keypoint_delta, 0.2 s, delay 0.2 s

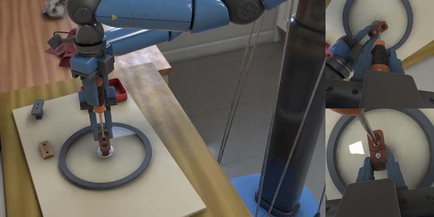R -168 737 822, 13 81 -57, -97 0 -22, 26. L -161 584 788, 0 100 0, -49 0 -87, 29. Base. Camera 801, -1 62 78, 100 1 0

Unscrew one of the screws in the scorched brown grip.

R500498501475501493526501504 L501494499519500524482500478
